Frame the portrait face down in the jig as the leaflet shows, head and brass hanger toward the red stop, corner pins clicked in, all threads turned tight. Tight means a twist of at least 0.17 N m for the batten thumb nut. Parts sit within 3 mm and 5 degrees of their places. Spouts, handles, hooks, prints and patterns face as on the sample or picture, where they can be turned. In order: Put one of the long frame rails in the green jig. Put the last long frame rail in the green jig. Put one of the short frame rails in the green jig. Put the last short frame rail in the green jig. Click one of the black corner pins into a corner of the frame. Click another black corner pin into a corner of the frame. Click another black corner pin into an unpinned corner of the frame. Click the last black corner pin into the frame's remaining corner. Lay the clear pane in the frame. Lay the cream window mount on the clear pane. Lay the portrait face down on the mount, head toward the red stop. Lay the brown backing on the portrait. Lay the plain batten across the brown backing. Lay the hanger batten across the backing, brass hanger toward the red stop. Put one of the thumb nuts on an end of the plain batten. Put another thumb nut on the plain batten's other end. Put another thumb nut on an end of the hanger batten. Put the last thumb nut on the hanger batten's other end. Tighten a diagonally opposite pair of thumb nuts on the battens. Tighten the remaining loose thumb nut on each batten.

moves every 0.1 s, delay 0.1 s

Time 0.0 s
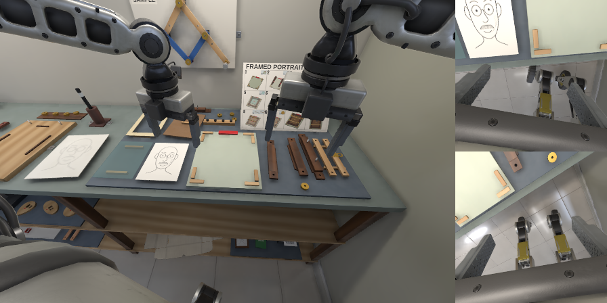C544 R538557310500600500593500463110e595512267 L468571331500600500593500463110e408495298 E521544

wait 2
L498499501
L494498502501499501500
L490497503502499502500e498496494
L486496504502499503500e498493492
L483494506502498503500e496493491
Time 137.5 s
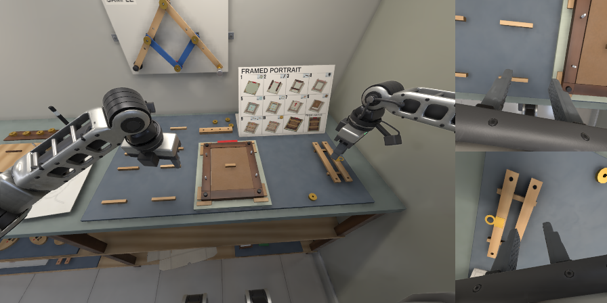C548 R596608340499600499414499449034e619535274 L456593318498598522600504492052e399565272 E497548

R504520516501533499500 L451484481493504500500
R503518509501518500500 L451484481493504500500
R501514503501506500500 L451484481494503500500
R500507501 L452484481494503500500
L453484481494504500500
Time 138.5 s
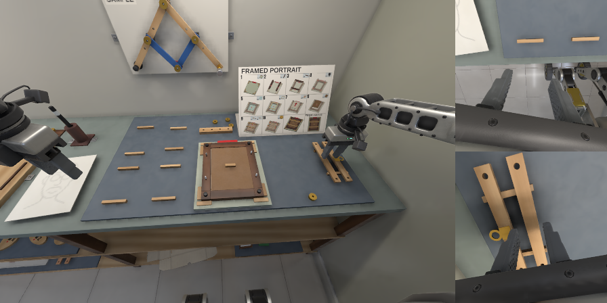C548 R598619347500600500400500495034e613540280 L409577300500600501598500480052e373538239 E497548

L498500499
hold
hold
R500506501
R499511502
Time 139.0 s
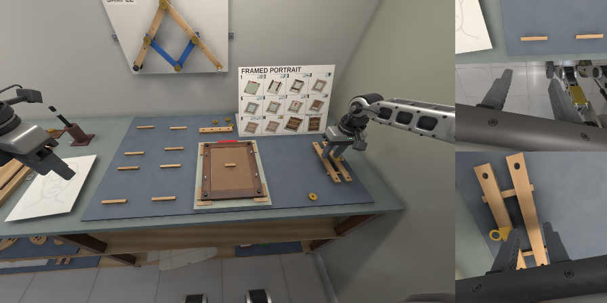C548 R598619347500600500400500495034e613540280 L408577299500600500598500480052e373537238 E497548

R498514501499500500500
R499514501
R500514500
R500511500
R500506500
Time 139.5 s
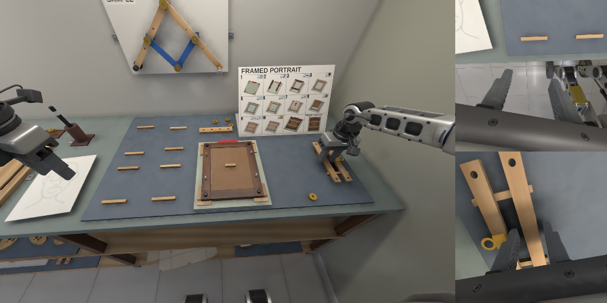C548 R598626347500600499400500495034e611543282 L408577299500600500598500480052e373537238 E497548

hold
hold
hold
R500500500500500500466
hold
hold
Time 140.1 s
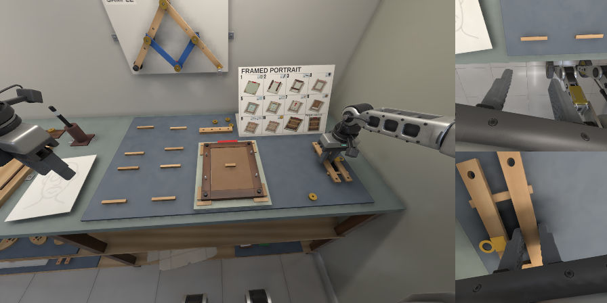C548 R598627347500600499400500495020e611544282 L408577299500600500598500480052e373537238 E497548

hold
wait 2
R500493500
R498485500500499500500
R488480497500494500500
R475480494500488500500
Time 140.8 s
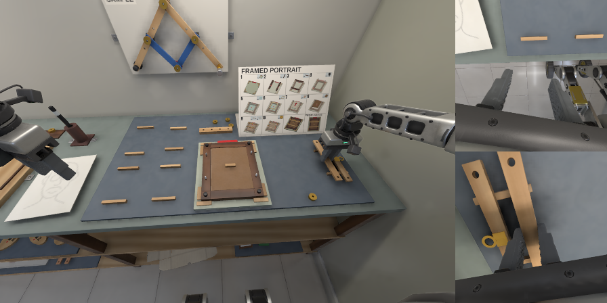C548 R597623347500600500400500493020e611543282 L408577299500600500598500480052e373537238 E497548

R462485491500482500500
R453490489500477500500
R448494487500475500500
R447494487500475500500
R447494488500475500500
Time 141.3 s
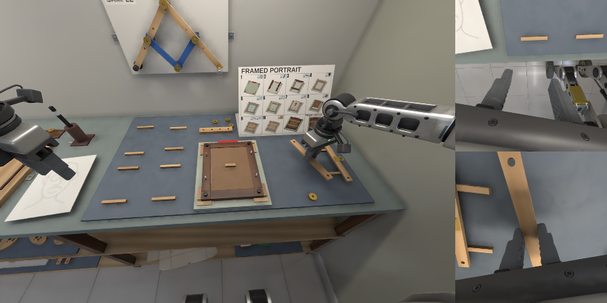C548 R574617342500600500410500457020e611540283 L408577299500600500598500480052e373537238 E497548

R448494488500474500500e484496516
R448494487499474501500
R448494487499475501500
R448495487500475500500
R448496488500475500500
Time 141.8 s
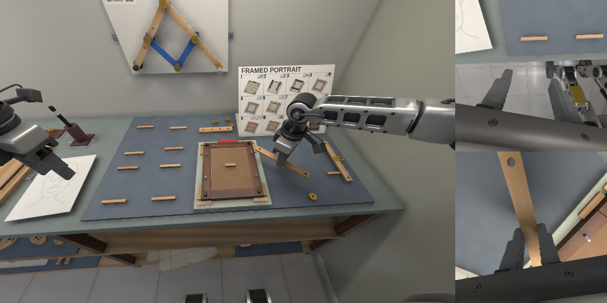C548 R546613335500600500440500420020e602539291 L408577299500600500598500480052e373537238 E497548

R448496488500475500500
R447496488500475500500
R447496487500474500500
R449496488500475501500
R454499489500478501500
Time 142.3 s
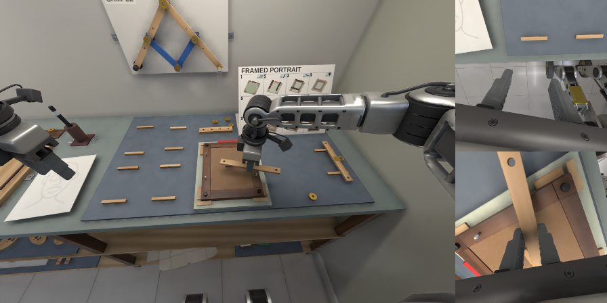C548 R518611329501600500483500401020e585540301 L408577299500600500598500480052e373537238 E497548

R462502491500482500500
R477509494500489500500
R492513498
R500511500
hold
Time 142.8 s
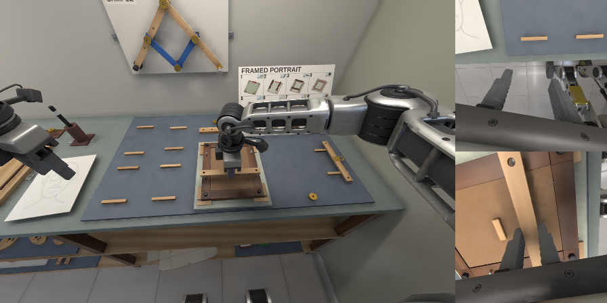C548 R505615325500600500505500400020e572543305 L408577299500600500598500480052e373537238 E497548

hold
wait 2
R502501500500499500500
R502503499
R502505498
R501505499
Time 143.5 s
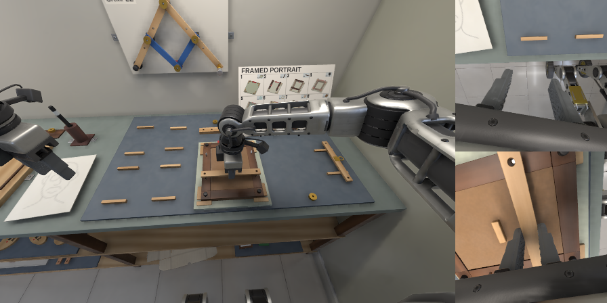C548 R505616325500600500506500400020e572543304 L408577299500600500598500480052e373537238 E497548

R501505500
R500505500
R500506500
R500506500
R500505500
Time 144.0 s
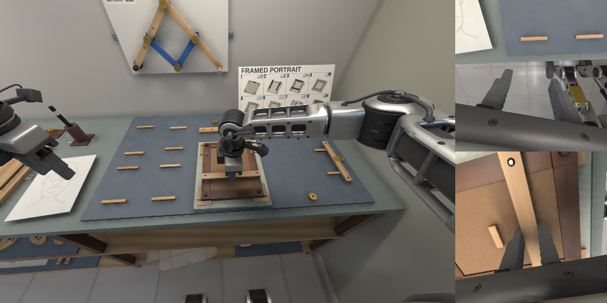C548 R506618325500600500506500400020e572545304 L408577299500600500598500480052e373537238 E497548

R500505500
R500505500
R500505500
R500503500
hold
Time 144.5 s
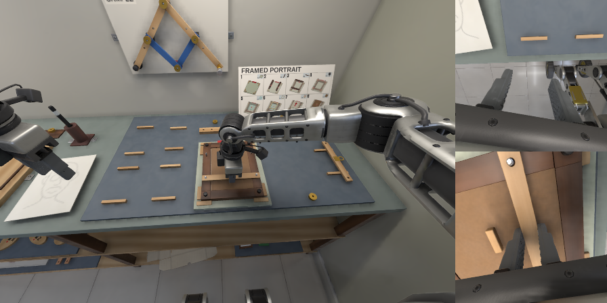C548 R506621325500600500506500400020e571546304 L408577299500600500598500480052e373537238 E497548

hold
R500500500500500500514
hold
hold
hold
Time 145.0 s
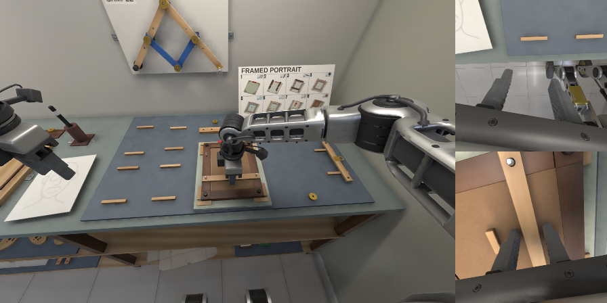C548 R506621325500600500506500400034e571546304 L408577299500600500598500480052e373537238 E497548

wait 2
R500493500
R502486500e502489502
R511482502500505500500
R523482504500510499500
R537488507500516500500
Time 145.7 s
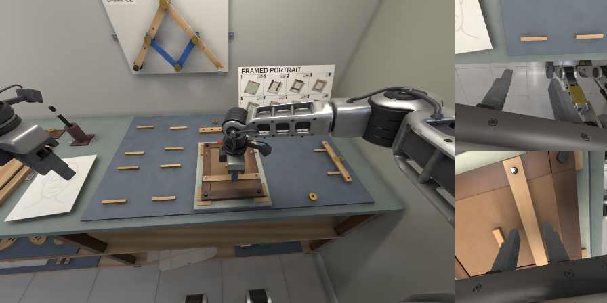C548 R509616326500600500501500400034e574543304 L408577299500600500598500480052e373537238 E497548

R547494508500520500500
R552499508500523500500
R552500509500523500500
R552500509500522500500
R551500509500522500500
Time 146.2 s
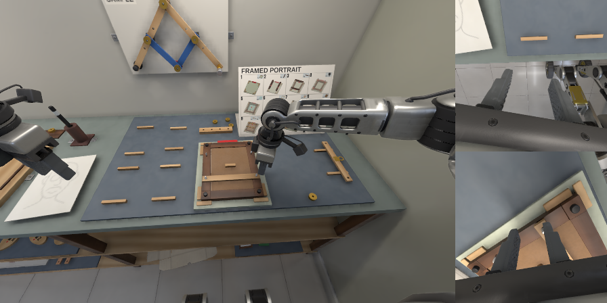C548 R534613330500600500463500407034e593540297 L408577299500600500598500480052e373537238 E497548

R551501509500523500500
R552501509500523500500
R552501508500522500500
R552500508500522499500e521495480
R552500509500523499500e517494483
